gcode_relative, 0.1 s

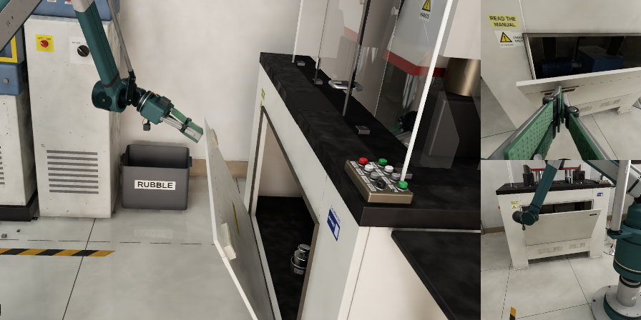R 623 726 380, 87 -23 -44, -25 -97 0, 0. Camera 547 -932 1035, 14 90 -41, 99 -10 10

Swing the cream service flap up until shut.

G91 G1 X23.6 Y-0.1 Z7.9 A-0.3 B-1.1 C0.5 S0.3
